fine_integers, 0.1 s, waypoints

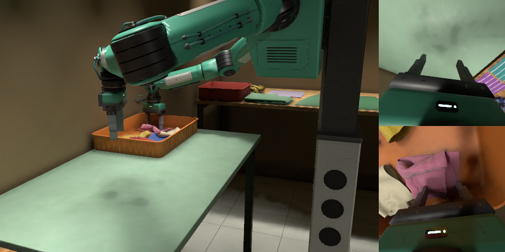R 715 -367 20, 0 0 -100, 96 -28 0, 72. L 481 328 201, 0 0 -100, -35 94 0, 80. Base. Camera -95 1211 489, 36 -90 -26, -93 -37 -1
71468,-36654,1971,-25166,-18799,-45,7218,48100,32783,20119,-5503,30890,-39,7959,0,0,0

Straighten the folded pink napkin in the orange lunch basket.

71466,-36650,1792,-25164,-18799,-49,6818,48139,32775,20108,-5514,30914,-54,7959,25,-7,-1
